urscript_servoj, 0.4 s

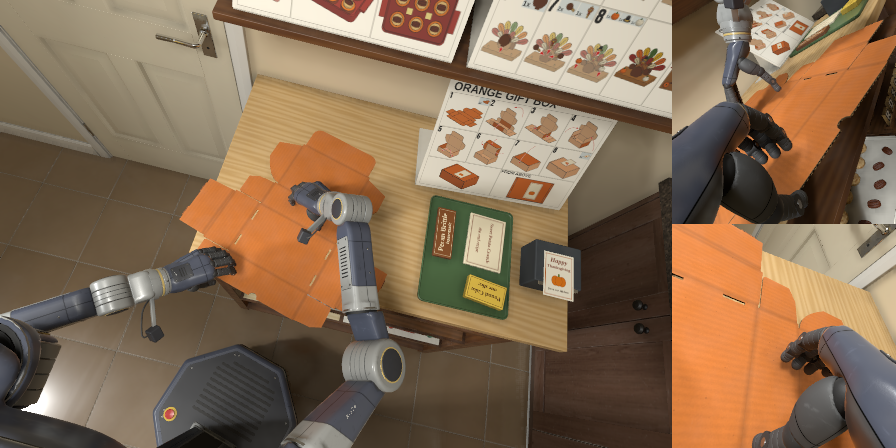R joints 9 65 -61 51 76 -65 -41, 608 18 943, -1 0 -100, 34 94 0, 79, tips 15 0 125, 21 94 125, 4 94 125, -12 95 122, -28 96 107. L joints 107 51 -137 129 21 -26 13, 368 115 937, 35 -24 -91, -74 52 -42, 43, tips 15 -17 124, 21 -76 126, 4 -76 126, -12 -76 122, -28 -79 109. Torso joints 633. Base. Camera 269 -149 1876, 35 9 -93, 47 -88 9
servoj([0.1638, 1.1341, -1.0595, 0.8834, 1.3254, -1.1413, -0.7164]) # right
rq_move(46) # right
set_thumb([0.015, 0.000, 0.125]) # right
set_index([0.021, 0.094, 0.125]) # right
set_middle([0.004, 0.094, 0.125]) # right
set_ring([-0.012, 0.095, 0.122]) # right
set_little([-0.028, 0.096, 0.107]) # right
servoj([1.8704, 0.8890, -2.3834, 2.2444, 0.3635, -0.4511, 0.2197]) # left
rq_move(140) # left
set_thumb([0.015, -0.017, 0.124]) # left
set_index([0.021, -0.076, 0.126]) # left
set_middle([0.004, -0.076, 0.126]) # left
set_ring([-0.012, -0.076, 0.122]) # left
set_little([-0.028, -0.079, 0.109]) # left
set_torso([0.633])
set_base([0.000, 0.000, 0.0000])

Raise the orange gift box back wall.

servoj([0.0920, 1.1262, -1.0490, 0.7588, 1.3467, -1.0889, -0.8139]) # right
set_index([0.021, 0.094, 0.126]) # right
servoj([1.8621, 0.8998, -2.4538, 2.1754, 0.1755, -0.3311, 0.3870]) # left
rq_move(139) # left
